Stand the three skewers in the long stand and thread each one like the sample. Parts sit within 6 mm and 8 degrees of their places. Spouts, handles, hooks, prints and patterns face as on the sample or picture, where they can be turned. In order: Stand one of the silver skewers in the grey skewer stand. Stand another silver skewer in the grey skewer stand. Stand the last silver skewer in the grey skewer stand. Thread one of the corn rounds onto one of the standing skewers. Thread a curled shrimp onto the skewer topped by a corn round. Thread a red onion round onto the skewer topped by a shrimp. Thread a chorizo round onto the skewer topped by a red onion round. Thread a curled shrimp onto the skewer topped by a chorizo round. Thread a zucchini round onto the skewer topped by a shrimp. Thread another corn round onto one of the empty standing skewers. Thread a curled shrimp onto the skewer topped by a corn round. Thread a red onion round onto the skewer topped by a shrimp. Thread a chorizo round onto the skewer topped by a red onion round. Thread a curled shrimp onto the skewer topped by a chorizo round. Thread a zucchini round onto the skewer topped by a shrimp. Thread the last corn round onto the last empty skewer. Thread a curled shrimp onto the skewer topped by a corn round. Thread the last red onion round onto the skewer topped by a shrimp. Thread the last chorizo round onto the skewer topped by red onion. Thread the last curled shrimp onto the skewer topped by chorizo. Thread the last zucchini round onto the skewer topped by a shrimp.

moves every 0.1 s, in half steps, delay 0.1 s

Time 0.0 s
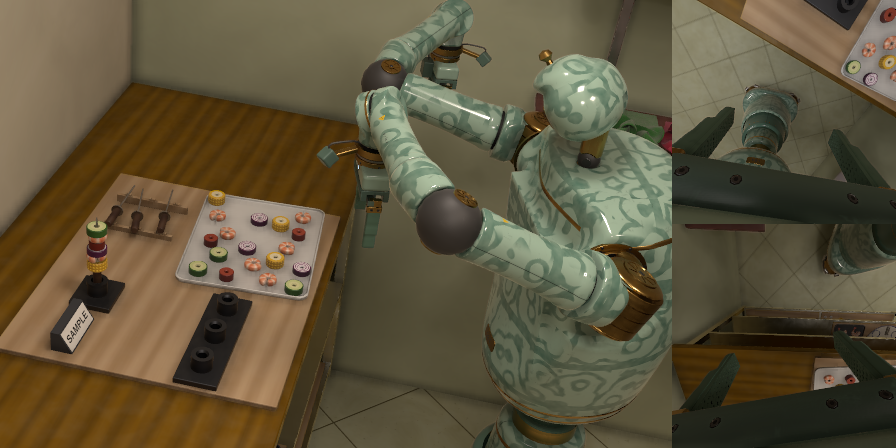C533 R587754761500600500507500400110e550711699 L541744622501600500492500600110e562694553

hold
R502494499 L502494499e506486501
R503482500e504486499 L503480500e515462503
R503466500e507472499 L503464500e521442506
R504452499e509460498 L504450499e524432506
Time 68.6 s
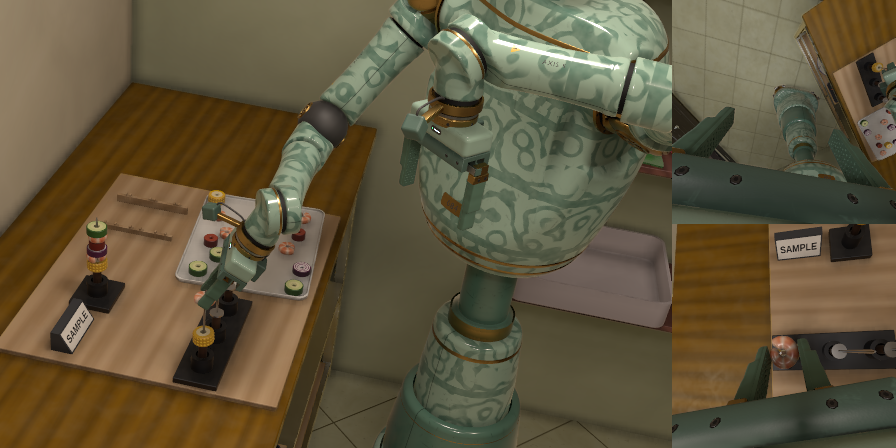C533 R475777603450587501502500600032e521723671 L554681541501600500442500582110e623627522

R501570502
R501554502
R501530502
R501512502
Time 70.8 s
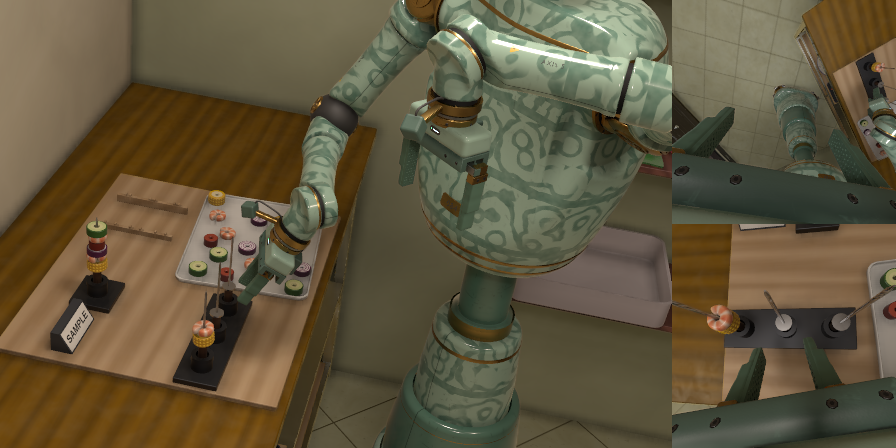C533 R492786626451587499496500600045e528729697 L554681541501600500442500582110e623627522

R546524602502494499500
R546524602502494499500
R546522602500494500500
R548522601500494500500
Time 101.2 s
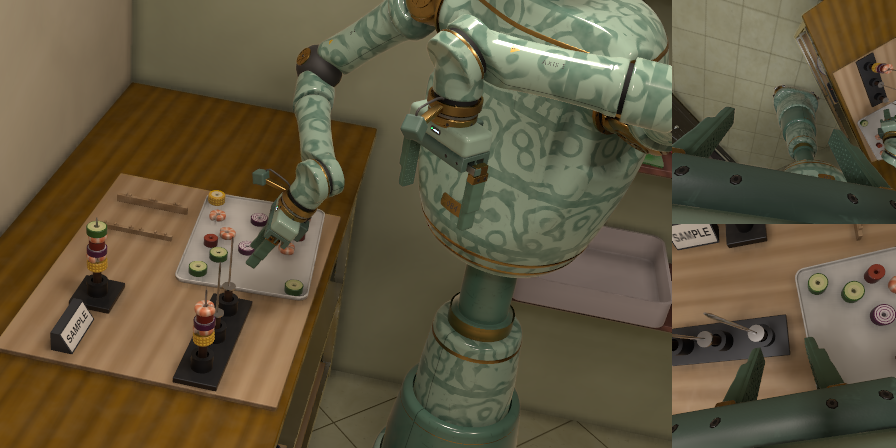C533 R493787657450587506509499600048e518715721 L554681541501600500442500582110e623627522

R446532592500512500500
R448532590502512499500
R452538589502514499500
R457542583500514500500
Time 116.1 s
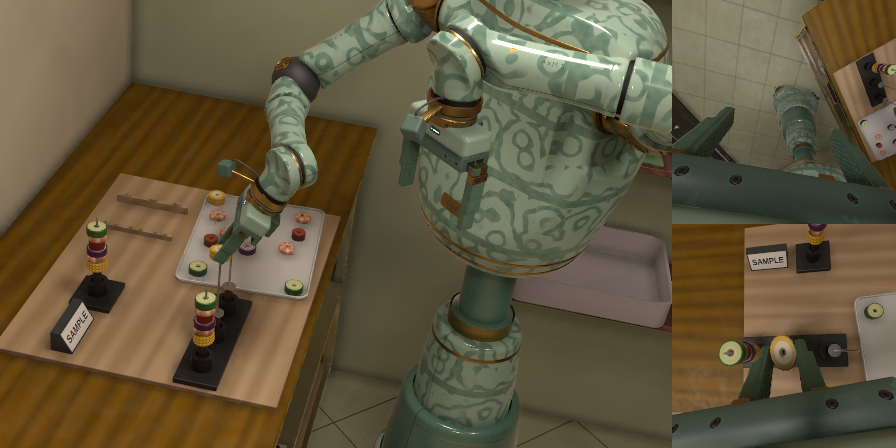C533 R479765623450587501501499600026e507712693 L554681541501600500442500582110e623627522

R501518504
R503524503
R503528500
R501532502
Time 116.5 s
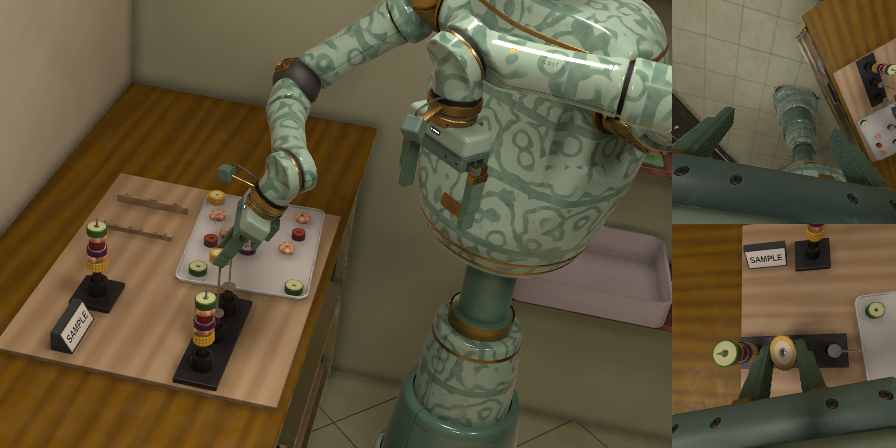C533 R479769623450587502501499600026e508713694 L554681541501600500442500582110e623627522

R503544503
R503554503
R501558504
R501558504
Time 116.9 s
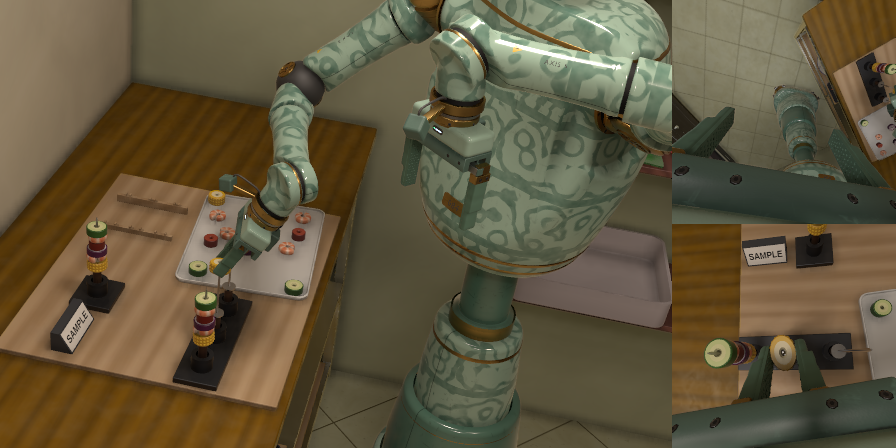C533 R480774623449586501501499600026e509714693 L554681541501600500442500582110e623627522

R503558503
R503558503
R502558506
R501558504
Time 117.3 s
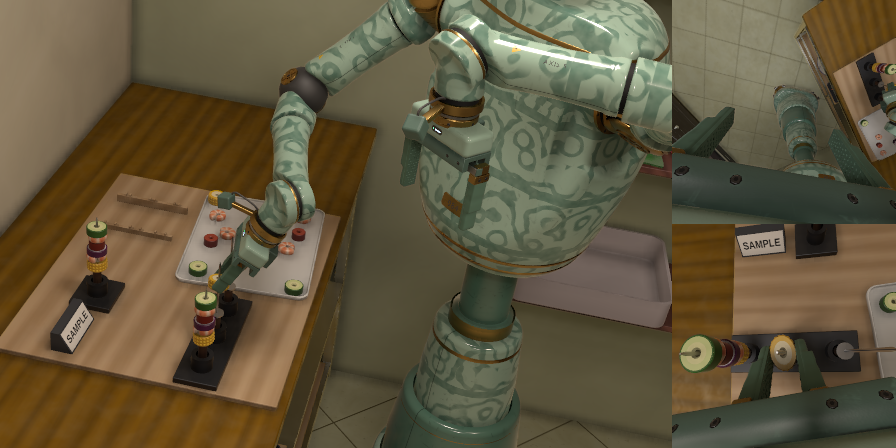C533 R479782623449586501501499600026e511717691 L554681541501600500442500582110e623627522

R503558503
R503556503
R501556504
R503550503
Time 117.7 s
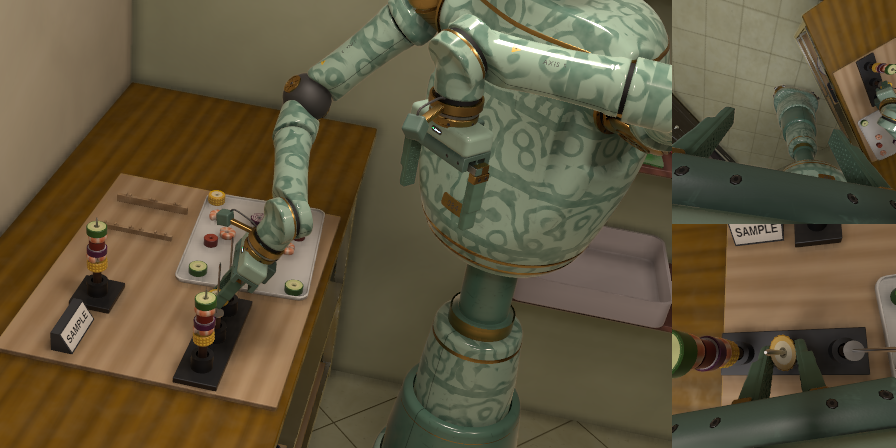C533 R479791623449586501501499600026e513719689 L554681541501600500442500582110e623627522

R504542505
R501530504
R503522503
hold
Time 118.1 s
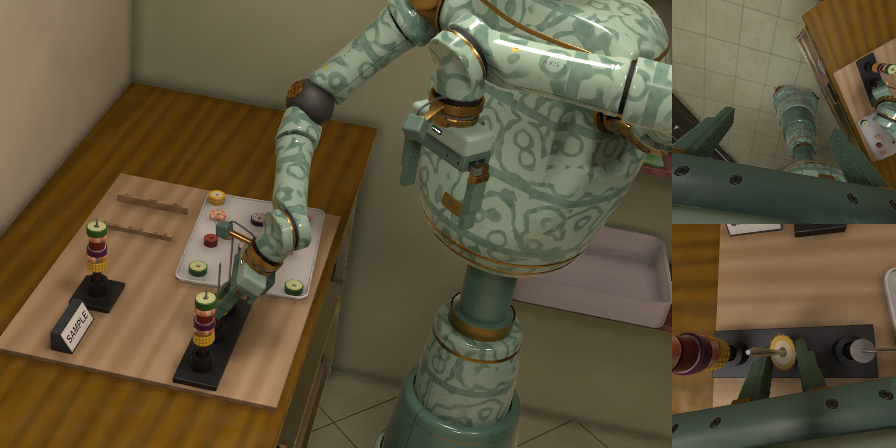C533 R479797624449586501501499600027e514720688 L554681541501600500442500582110e623627522

hold
R503510503
R503504503499500496522
hold
hold
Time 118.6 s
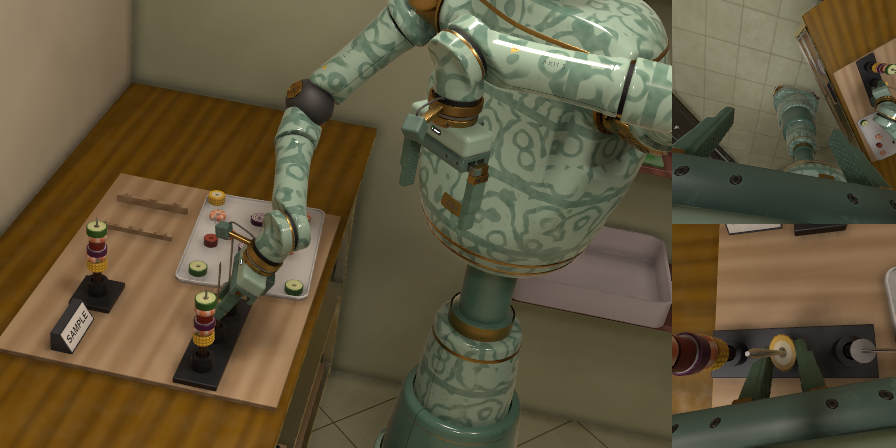C533 R479797624450586501501499600031e514720688 L554681541501600500442500582110e623627522

hold
R503494500
R508484501
R517470502
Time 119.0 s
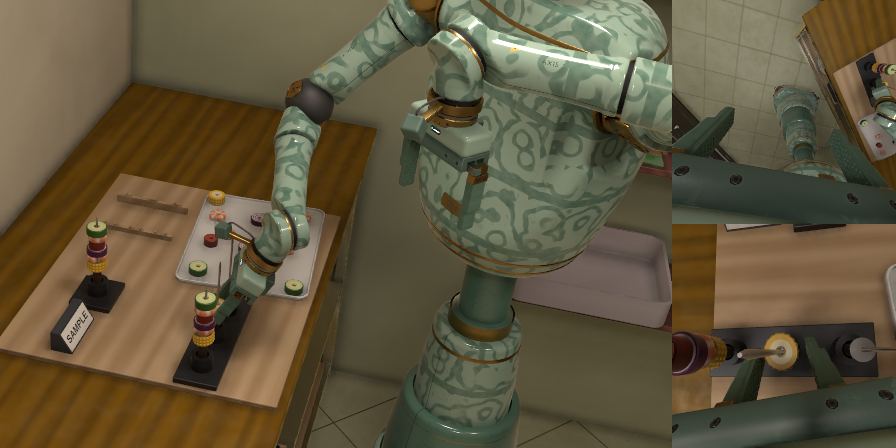C533 R480797624450587501501499600048e514720688 L554681541501600500442500582110e623627522

R531456513
R544450528500498500500
R545470557500496500500
R542498582502492499500
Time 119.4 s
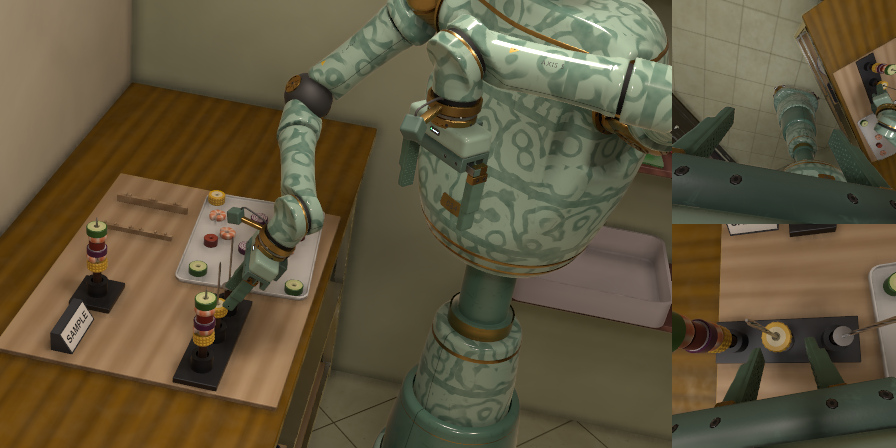C533 R486789626450587500500500600048e514719694 L554681541501600500442500582110e623627522

R541514596503492500500
R539516600501492502500
R536516600500490500500
R533514600500490500500
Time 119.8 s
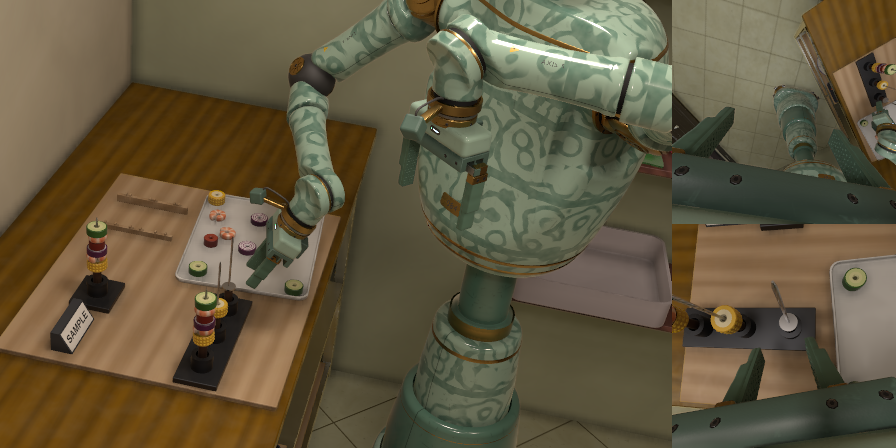C533 R495790645450587498494499600048e515716712 L554681541501600500442500582110e623627522

R531516599500492500500
R528516599500492500500
R526516600502490499500
R526516600502490499500
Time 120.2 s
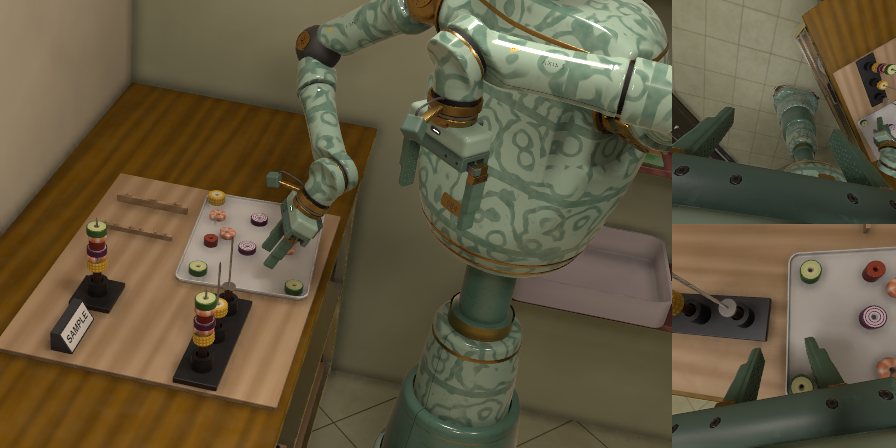C533 R501793666450587495488499599048e518708729 L554681541501600500442500582110e623627522

R526516600500492500500
R526516600500492500500
R527524598500490500500
R523530587500490500500
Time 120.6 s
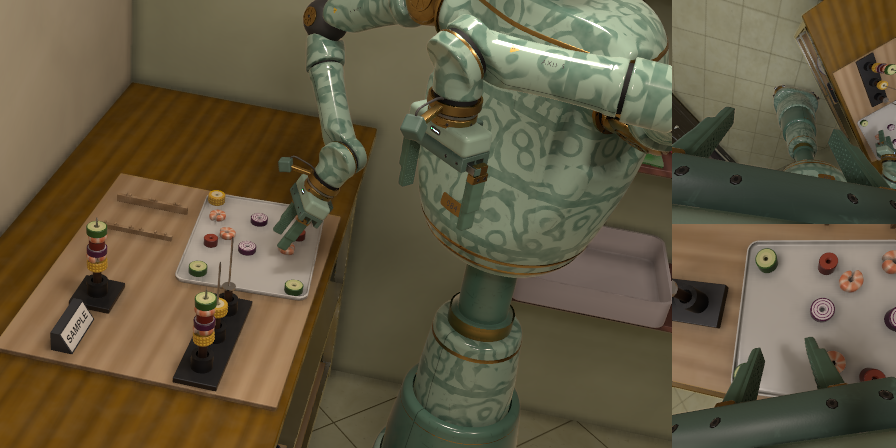C533 R507796687451587492481499598048e520698741 L554681541501600500442500582110e623627522

R518532563
R512528537500496500500
R506518516
hold
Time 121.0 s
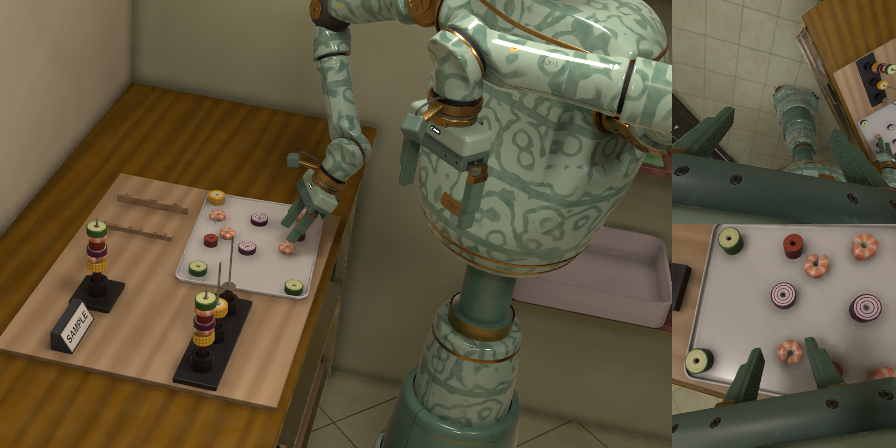C533 R511802701452587489476499597048e523695745 L554681541501600500442500582110e623627522

R500500500
hold
hold
R500506500
R500516500
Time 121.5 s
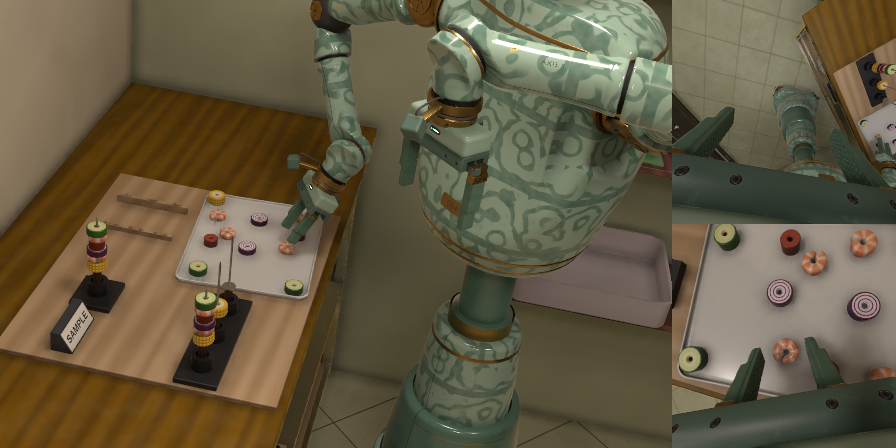C533 R511803702452587489475499597048e523695745 L554681541501600500442500582110e623627522

R500530500e498522486
R500536500
R499530498
R500520500500500500495
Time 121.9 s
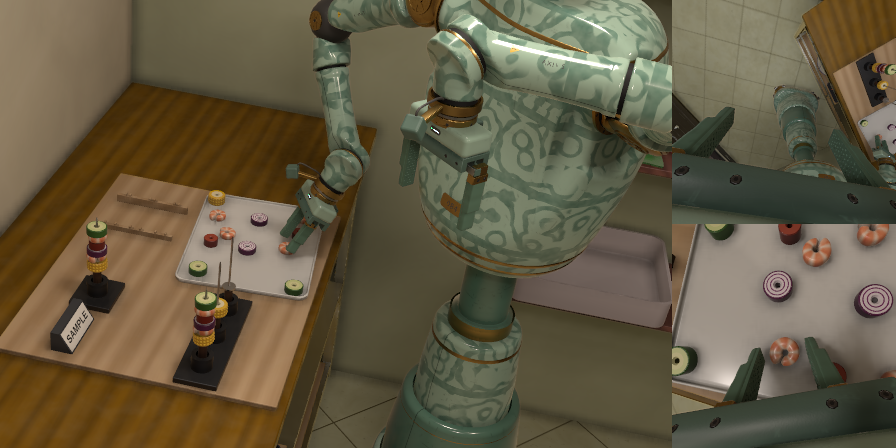C533 R511809702452587489475499597048e523700742 L554681541501600500442500582110e623627522

R501512502
hold
R500500500502500499495
R500500500
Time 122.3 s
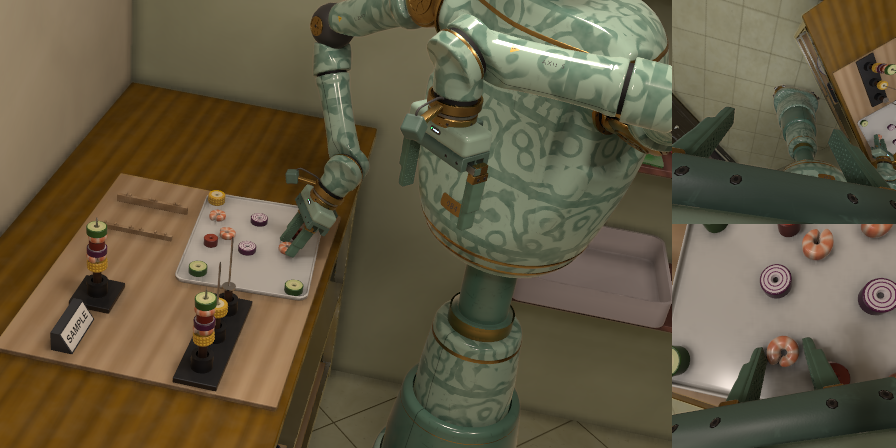C533 R511812702452587489475499597038e524702741 L554681541501600500442500582110e623627522

R500500500500500500495
hold
hold
R500500500500500500495
hold
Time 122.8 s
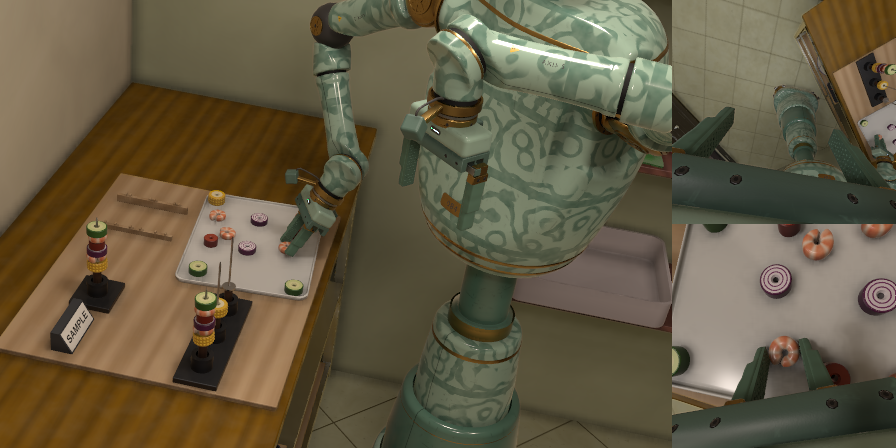C533 R511812702452587489475499597035e524702741 L554681541501600500442500582110e623627522

R500500500500500500505
hold
R500496500
R500480500
R499460496
R491440476500502500500
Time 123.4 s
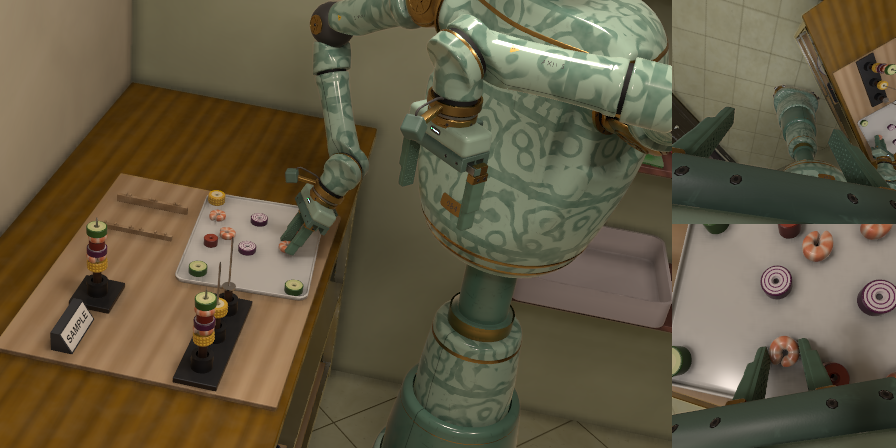C533 R511810702452587489475499597034e523701742 L554681541501600500442500582110e623627522

R482426453500504500500
R472424432500508500500
R468428420500508500500
R465430414500508500500
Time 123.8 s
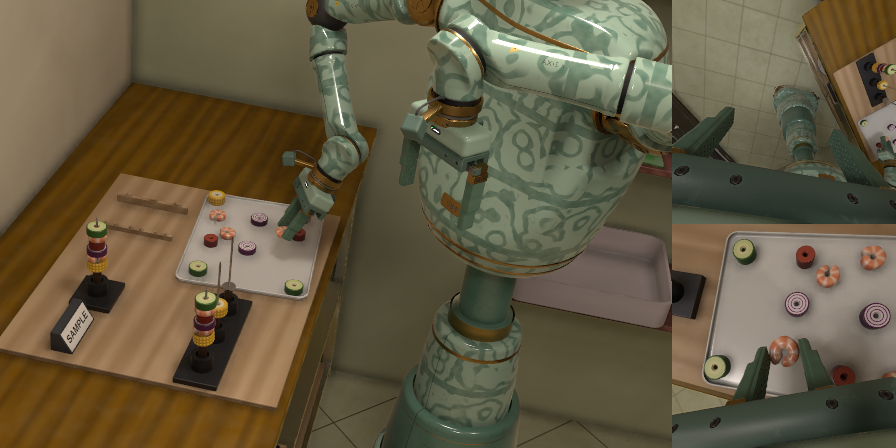C533 R507796693452587490479499598034e520694743 L554681541501600500442500582110e623627522

R467430413500508500500
R468432415500508500500
R467432416500508503500
R465430414498508501500
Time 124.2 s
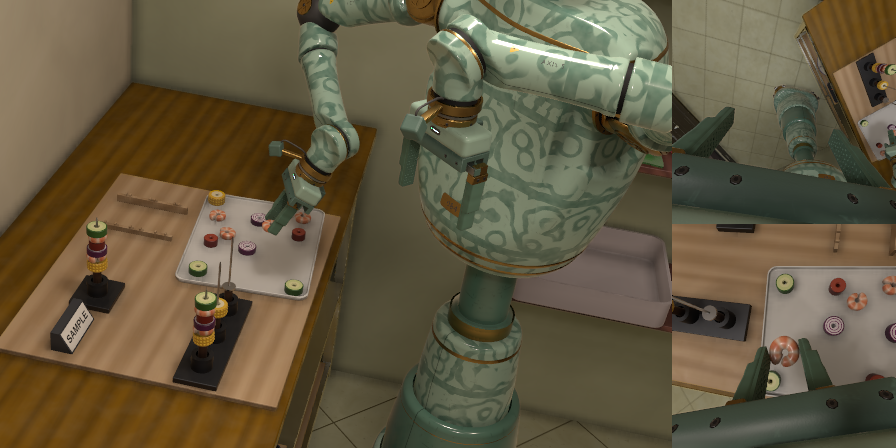C533 R500781675452587494484499599034e516695738 L554681541501600500442500582110e623627522

R465432414500510500500
R465438412500510500500e468526430
R464448407500510500500
R459464401500508500500
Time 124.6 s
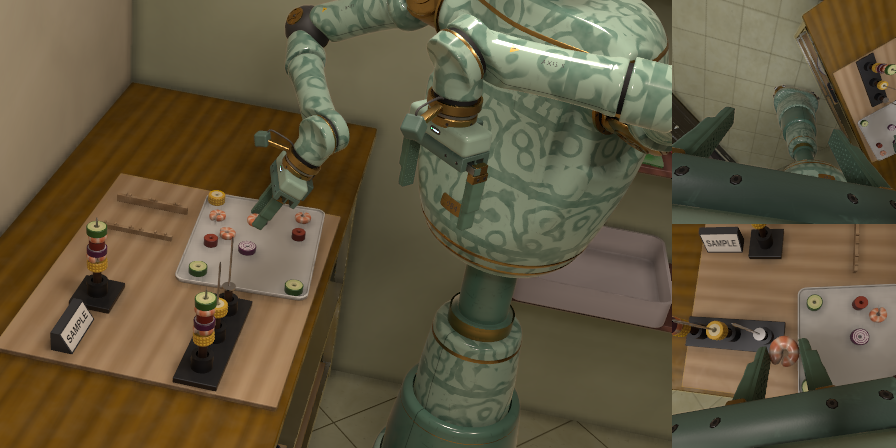C533 R493768657451587497491499600034e510701727 L554681541501600500442500582110e623627522

R460482398500508500500
R461498397498508501500
R462508401498508501500
R470512423498506501500
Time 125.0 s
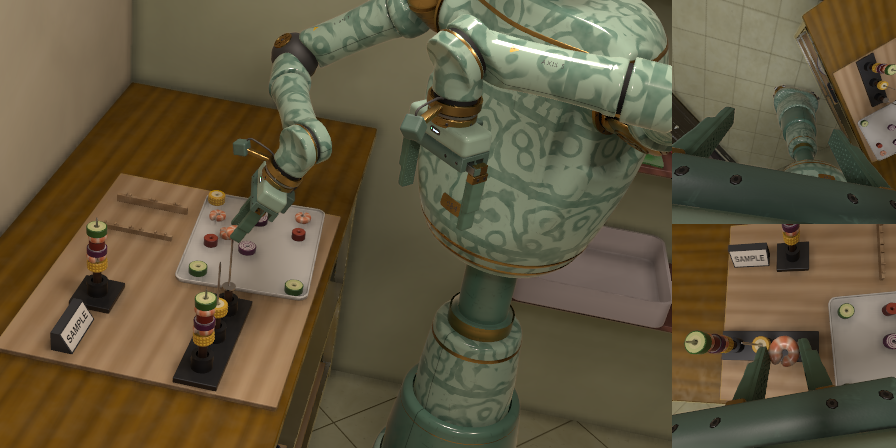C533 R484763635451587500497499600034e506708706 L554681541501600500442500582110e623627522

R481508449498504501500
R491504476
R498502494
hold
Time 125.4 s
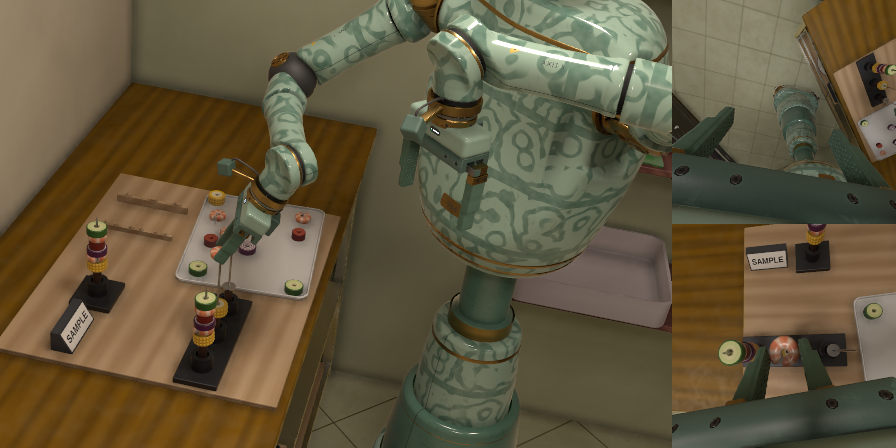C533 R479765623451587501501499600034e505710694 L554681541501600500442500582110e623627522

hold
R500508500500502500500
R500518500
R500526500
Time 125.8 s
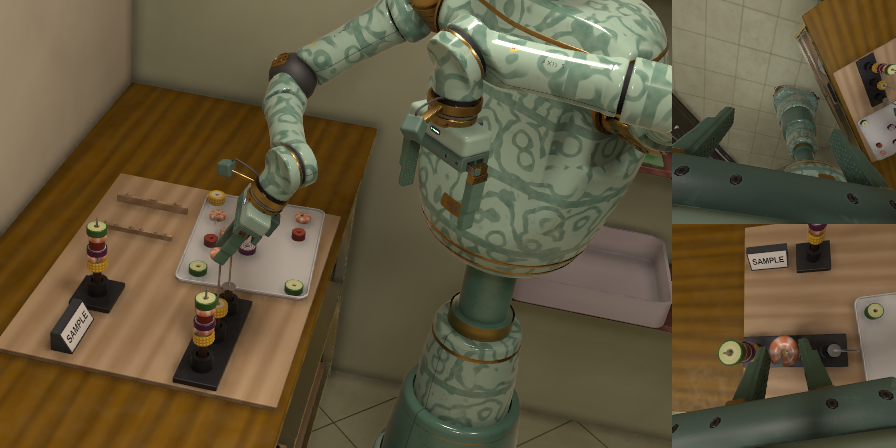C533 R479766623451587501501499600034e506711694 L554681541501600500442500582110e623627522

R501532502
R501550502
R503568500
R503580500
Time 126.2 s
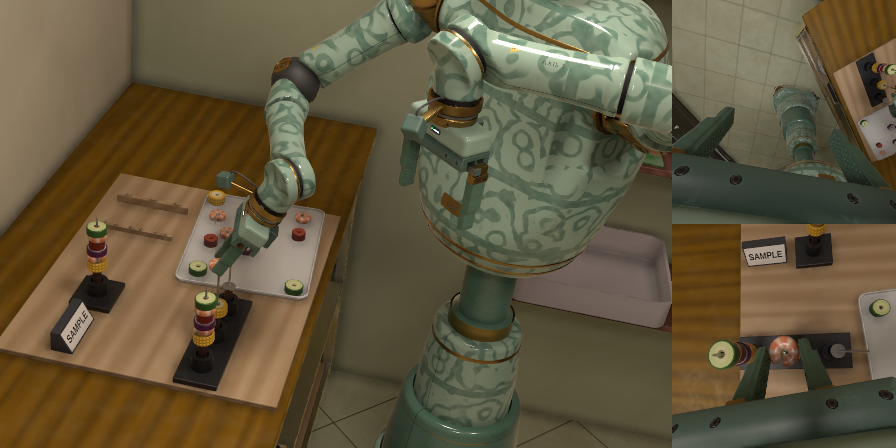C533 R479773623450587502502499600034e507712693 L554681541501600500442500582110e623627522

R501580502
R503570503
R503554503
R501530502
